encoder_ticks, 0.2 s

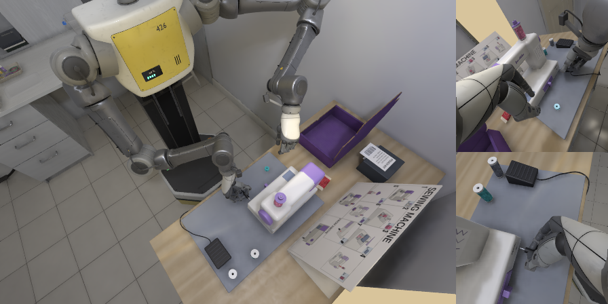R joints 22 7 -50 97 -1 -96 162, 579 2 39, 48 50 -72, 1 -82 -57, 0, tips 18 41 122, 19 61 123, 7 49 68, -11 47 60. L joints 59 73 -89 126 35 -33 62, 548 200 167, -7 -12 -99, -84 55 -1, 13, tips 15 -30 134, 16 -71 135, 7 -46 80, -10 -43 71. Torso joints 783. Base. Camera 805 -187 901, -44 26 -86, 62 78 -8
2299,2123,1480,3155,2034,953,3891,0,18,41,122,19,61,123,7,49,68,-11,47,60,2717,2878,1035,3483,2444,1670,2756,13,15,-30,134,16,-71,135,7,-46,80,-10,-43,71,783,0,0,2048

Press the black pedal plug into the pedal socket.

2303,2123,1483,3152,2040,955,3885,0,22,74,100,26,29,100,7,48,68,-11,46,61,2717,2878,1035,3483,2444,1670,2756,12,15,-30,134,16,-71,135,7,-47,80,-10,-43,71,783,0,0,2048
